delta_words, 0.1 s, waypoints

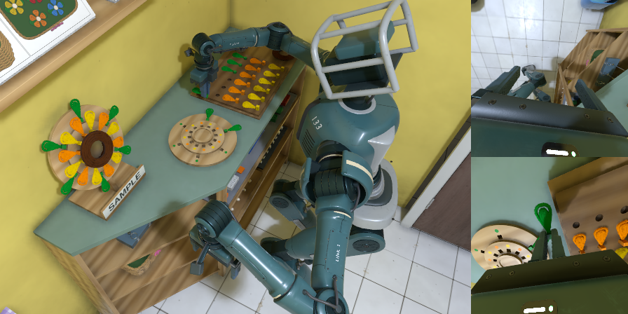R -88 969 1085, 0 100 -1, 54 1 84, 10. L -27 905 399, 0 100 1, -80 0 60, 110. Base. Camera 1840, 2 78 63, 100 -3 0

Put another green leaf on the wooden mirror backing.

R left 50 near 90 cw 4 close 10 L down 1 tipaway 0 B500500500
